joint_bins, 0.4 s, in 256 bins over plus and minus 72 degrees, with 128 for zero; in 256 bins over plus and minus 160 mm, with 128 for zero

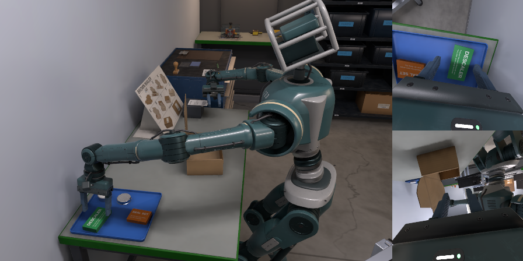R joints 78 47 -89 52 -29 107 -112, 470 -269 173, -45 81 -37, -87 -49 -1, 40. L joints 90 45 -115 43 -83 75 -79, 560 523 71, -4 20 -98, 98 22 1, 78. Torso joints 386. Base. Camera -163 1146 863, 41 -78 -48, -89 -46 -1

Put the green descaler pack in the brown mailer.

128 128 128 128 128 128 128 93 128 128 128 128 128 128 128 182 128 130 140 125
